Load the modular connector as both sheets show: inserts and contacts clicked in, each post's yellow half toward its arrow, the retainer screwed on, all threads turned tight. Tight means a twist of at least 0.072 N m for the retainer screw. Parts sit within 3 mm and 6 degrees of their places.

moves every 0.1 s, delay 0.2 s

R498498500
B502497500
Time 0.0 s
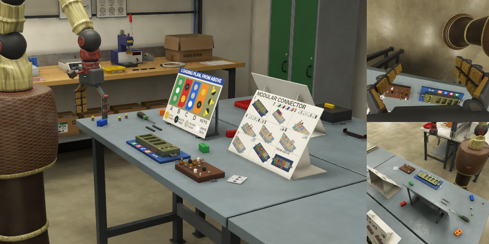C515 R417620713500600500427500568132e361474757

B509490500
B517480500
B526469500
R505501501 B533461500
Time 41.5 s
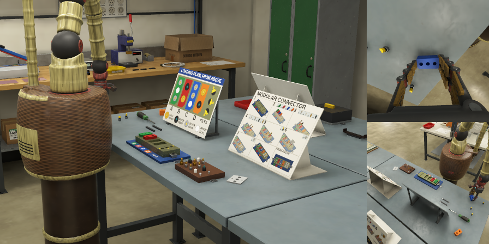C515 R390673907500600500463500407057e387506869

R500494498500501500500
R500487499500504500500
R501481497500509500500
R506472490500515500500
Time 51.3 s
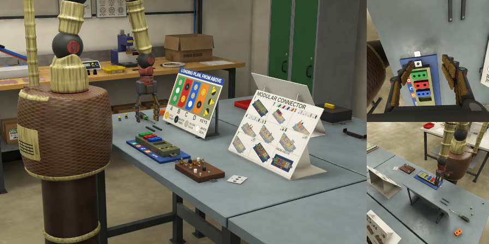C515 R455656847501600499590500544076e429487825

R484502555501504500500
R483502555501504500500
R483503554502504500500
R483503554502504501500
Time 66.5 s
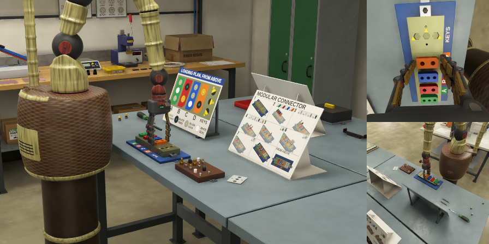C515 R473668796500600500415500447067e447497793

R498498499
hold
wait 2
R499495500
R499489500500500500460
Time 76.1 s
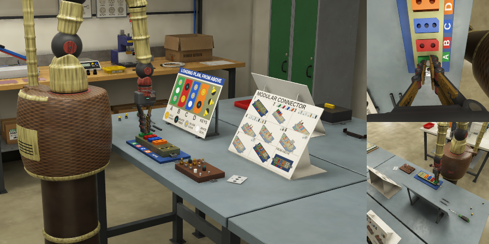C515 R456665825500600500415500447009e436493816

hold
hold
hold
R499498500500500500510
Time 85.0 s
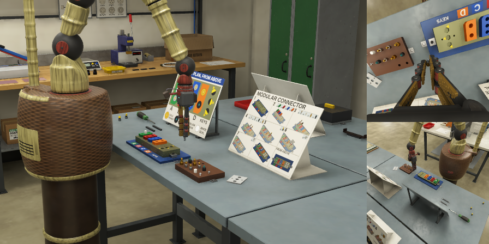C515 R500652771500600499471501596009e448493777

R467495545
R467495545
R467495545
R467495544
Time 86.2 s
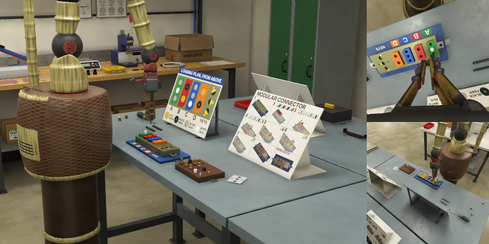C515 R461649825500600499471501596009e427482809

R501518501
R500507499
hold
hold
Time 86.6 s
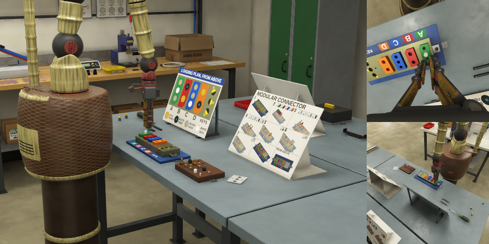C515 R460659828499600500471500596009e433489814

hold
hold
hold
R500499499
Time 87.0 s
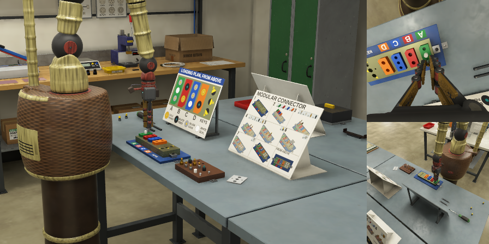C515 R459659828500600500471500596009e433489814

R501499499
hold
hold
hold
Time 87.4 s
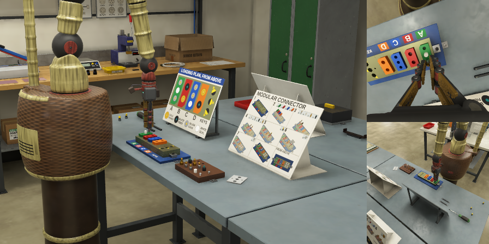C515 R460659828500600500471500596009e433490814

R499500500
R500502499500501499500
R500504499
R499505499
R499505500
R499506499
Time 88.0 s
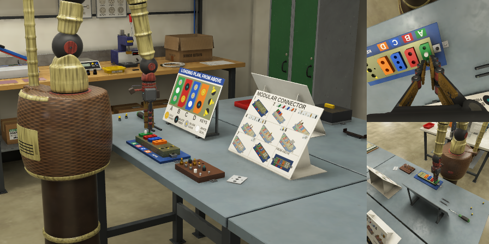C515 R460661828500600500472500596009e434491815

R499509499
R499511499
R500499500
hold
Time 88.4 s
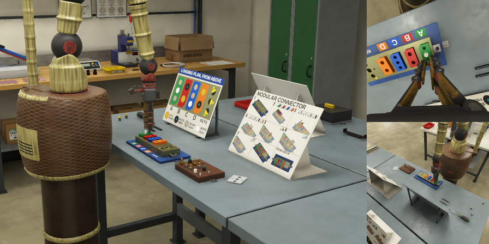C515 R460661828501600500472500596009e435491815

hold
hold
R498497498
hold
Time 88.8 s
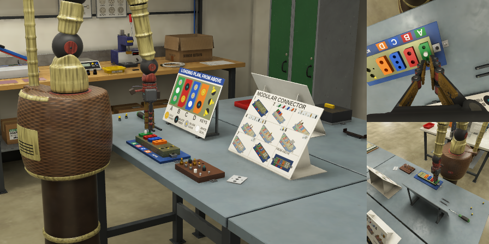C515 R461661828500600500472500596009e435491815

R498498499
R499497500
hold
hold
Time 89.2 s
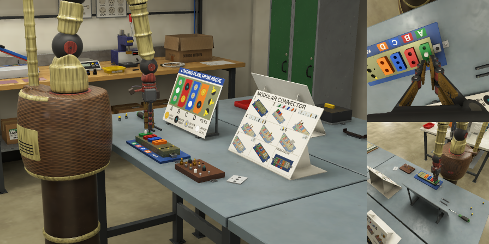C515 R460661827500600500472500596009e434491815

R499498499
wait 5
R498499499
hold
hold
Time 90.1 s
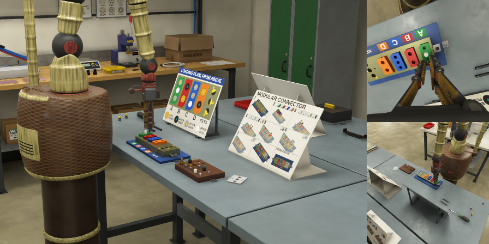C515 R460660828500600500472500596009e434490815

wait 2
R499499500
R498501500
R498503499
R499504499
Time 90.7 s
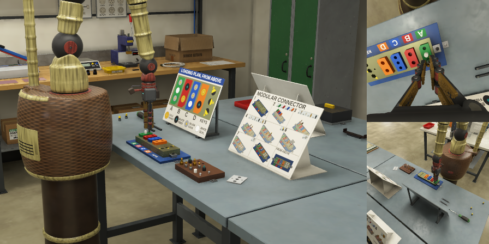C515 R460660828500600500472500596009e434490815

R499504499
R499504500
R499505500
R500504500
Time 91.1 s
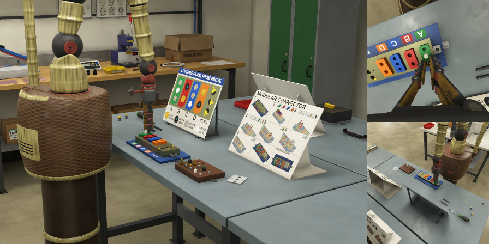C515 R459662827500600500472500596009e435492815

R500504500
R499504500
R499505500
R499506500
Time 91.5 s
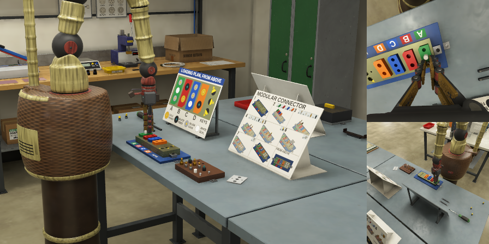C515 R460665827500600500472500596009e437494816

R499508500
R499509500
R500499500
hold
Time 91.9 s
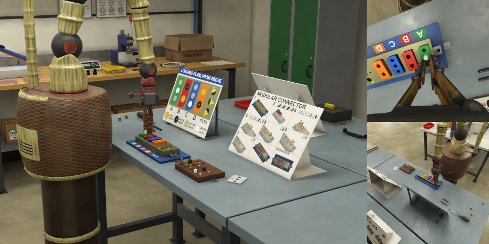C515 R459665827500600500472500596009e437495817

hold
hold
hold
hold
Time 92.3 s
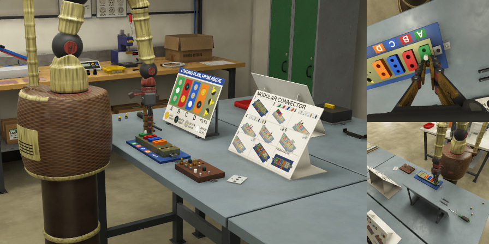C515 R460665827500600500472500596009e437495816

R499498500500500500510
R499498500500499500508
hold
hold
R499499499
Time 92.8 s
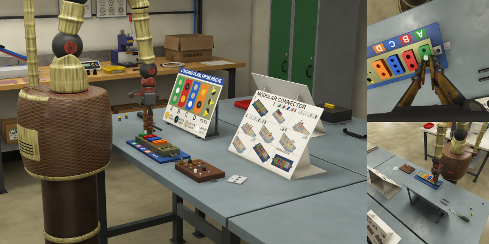C515 R460665827500600500471500596009e437494816

hold
hold
hold
R499494499
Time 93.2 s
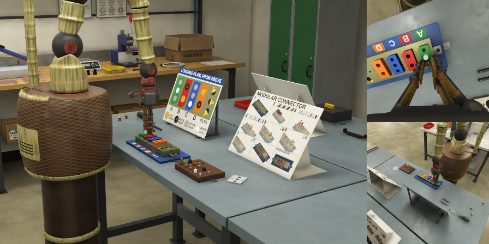C515 R460665828500600500471500596017e437494816

R499487499500500500504
R500477499500497500500
R502472495500493500500
R508473483500486500500
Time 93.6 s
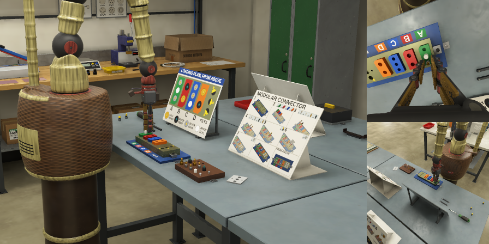C515 R460662827500600500470500596017e436493816

R515479471500481500500
R522490460500479500500
R526500453500479501500
R529505451499479500500
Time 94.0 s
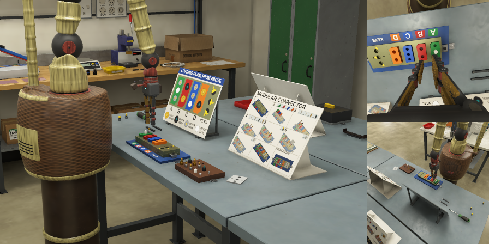C515 R464652820500600500451500587022e431485808

R528505451499478500500
R527505451499477499500
R526505451499476499500
R526505451499476499500
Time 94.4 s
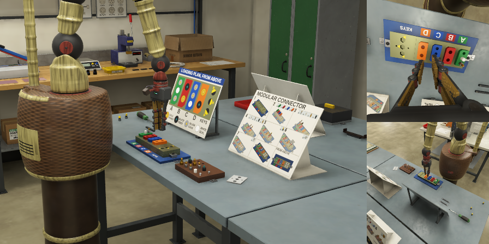C515 R476654800499600501427499568021e438487796

R526504451499476499500
R527504451499476499500
R527505451499476500500
R527505451499476500500
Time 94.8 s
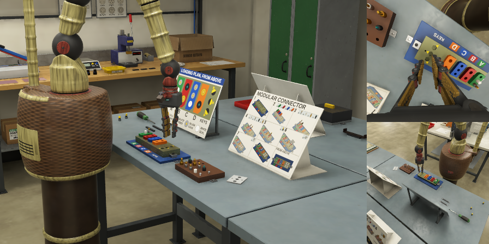C515 R488657780500600501408499540021e444491784

R527505451499477499500
R526505451499478499500
R526505451499478499500
R527504451499479499500
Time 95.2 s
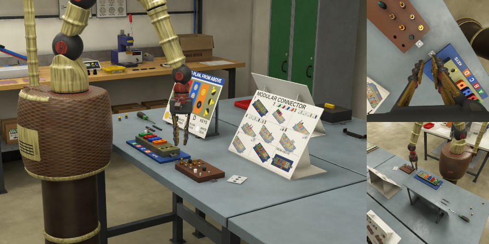C515 R499659760499600501400499507021e450497772

R526504452499481499500
R525504456499483499500
R521504462499486499500
R515502472499490499500
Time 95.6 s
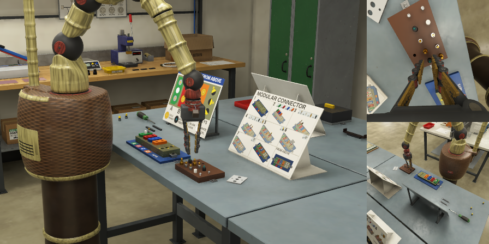C515 R511662740499600501402500479021e455504761

R508501483499494499500
R503499492
hold
hold
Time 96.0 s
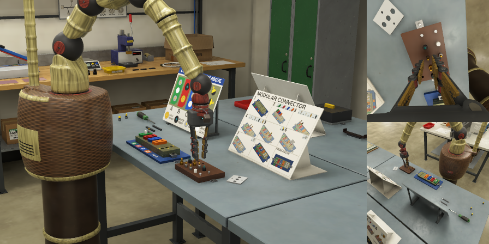C515 R517663730500600501406500466021e458510754

hold
R499503500
R499508500
R498514501
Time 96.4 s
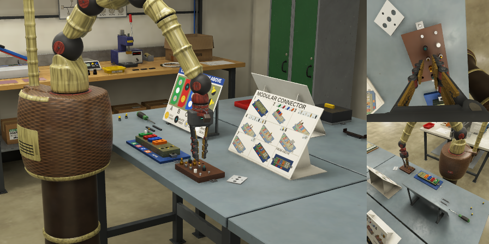C515 R517663730500600500406500466022e458510754

R498517501
R498515500
R499510499499500500500
R499504500
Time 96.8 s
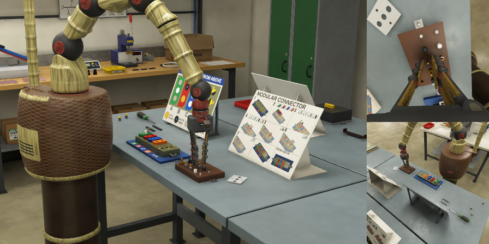C515 R517670730500600500406500466021e460514753

hold
R499498500
hold
R498498500500500500479
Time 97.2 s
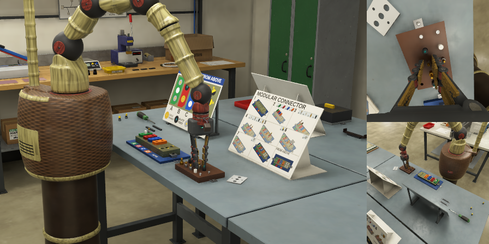C515 R517672730500600500406500466021e461516753

hold
R499498500
hold
hold
hold
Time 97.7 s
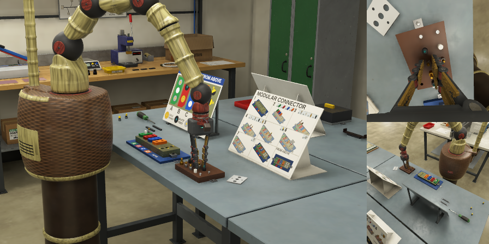C515 R517672730500600500406499466020e461516753

hold
hold
hold
hold
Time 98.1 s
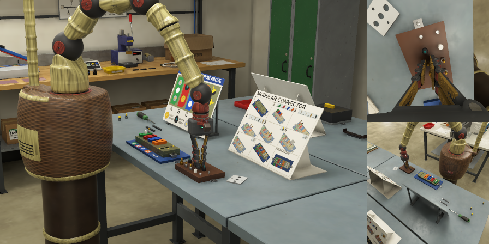C515 R517672730500600500406499466010e461516753

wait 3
R498498500
hold
hold
R498493500
R498488500
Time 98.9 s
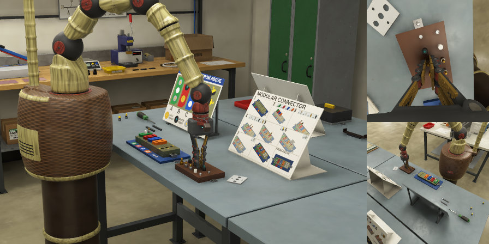C515 R517672730500600500406500466009e461516753

R498483500
R498479501501501500500
R496468504501503500500
R492460509500507500500
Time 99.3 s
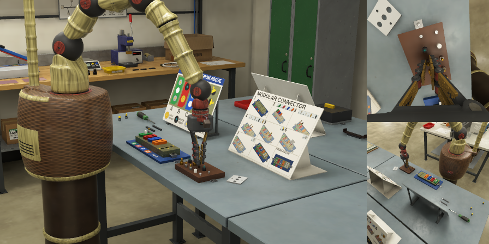C515 R517668730500600500406500466009e460513754

R482466524500511500500
R473478539500514501500
R467489547500514501500
R466493548500514501500
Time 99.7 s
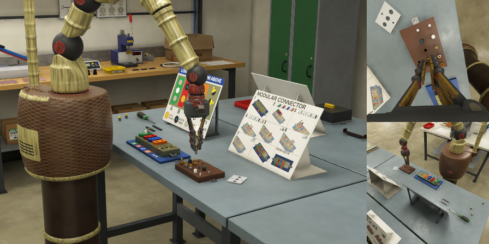C515 R512654736501600500403501478009e453502758

R466496548501514501500
R466496548501515500500
R466495548501515500500
R465495548501515500500
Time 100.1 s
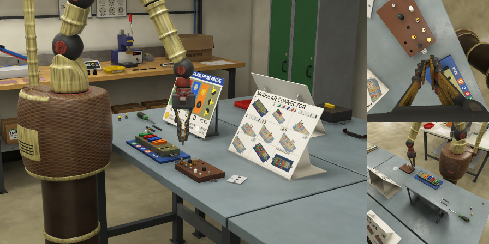C515 R499652756500600499400500498009e447493769

R465495548501515501500
R465496548501516501500
R466495548501516500500
R466495548501515500500
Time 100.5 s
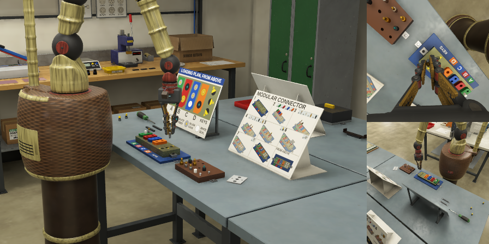C515 R485650776500600499402500520009e440487780

R466495548501515500500
R466495548501515501500
R465496548502515501500
R466495548502514500500
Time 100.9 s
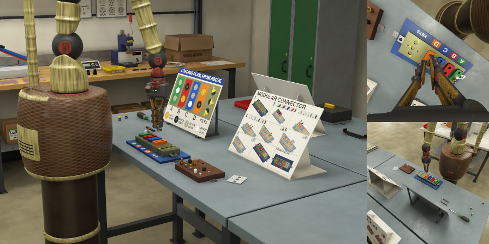C515 R471649796501600499409501541009e433483791

R466496548501514500500
R468499545501515501500
R475514534501513501500
R486527520502509501500
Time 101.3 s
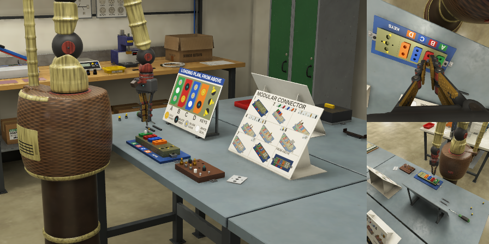C515 R457648815501600499419501559009e425480803

R494529508502505501500
R499520502501503500500
R500509499
hold
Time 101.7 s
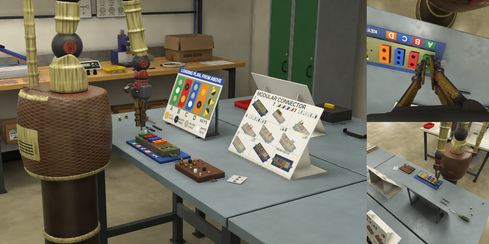C515 R452657823499600500427500568009e428486812

hold
hold
hold
R500499500
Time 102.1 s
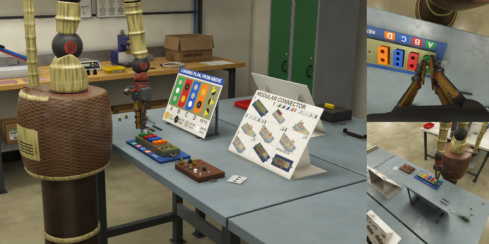C515 R451659823500600500427500569009e430488812

R501499500
hold
R500499499
hold
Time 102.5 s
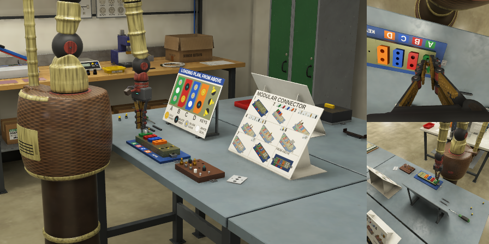C515 R452659823500600500427500569009e430488813

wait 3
R499501499
R499503499
R499504499
R500504499
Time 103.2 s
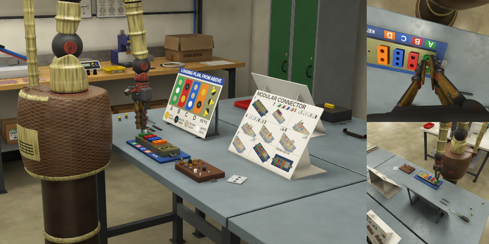C515 R452660823500600500427500569009e431488813

R499504499
R499504500
R499504500
R500504500
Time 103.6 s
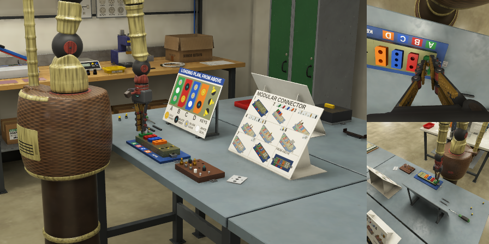C515 R452662823500600500427500569009e432490813

R500505499
R500505499
R499505500
R500505500
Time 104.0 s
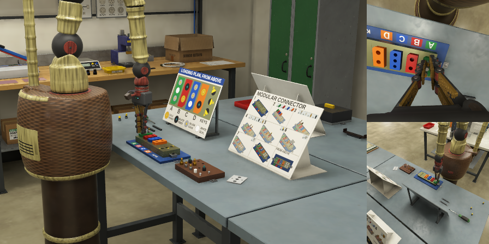C515 R452664823500600500427500569009e434492814

R500507500
R500509500
R500499500
hold
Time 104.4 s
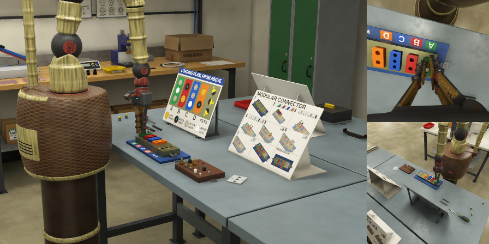C515 R452665823500600500427500569009e435493814

hold
hold
hold
hold
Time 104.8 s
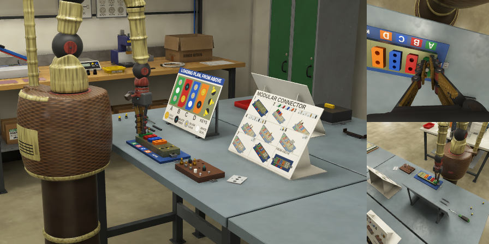C515 R452665823500600499427500569009e434493814

R500498500501500500510
R500498500501500500508
hold
hold
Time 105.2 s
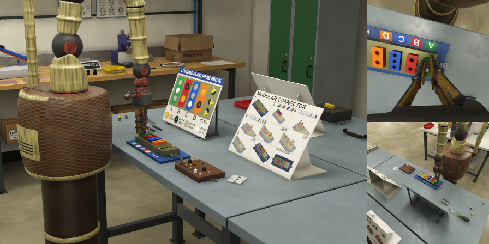C515 R452665823500600500427500569009e434493814

hold
hold
hold
hold
hold
